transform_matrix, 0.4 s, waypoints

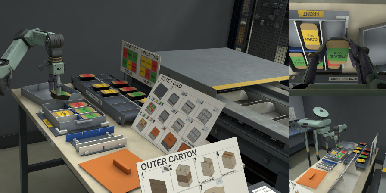R 486 -99 952, 3 1 -100, -2 100 1, 58. Base. Camera -78 -1677 1549, 54 77 -34, 84 -54 9
matrix: -0.999 -0.020 0.031 0.486 -0.020 1.000 0.007 -0.099 -0.031 0.006 -0.999 0.952; gripper: 0.058
base: 0.000 0.000 0.000

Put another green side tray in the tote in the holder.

matrix: -1.000 -0.013 0.002 0.462 -0.013 1.000 -0.002 -0.116 -0.002 -0.002 -1.000 0.942; gripper: 0.054
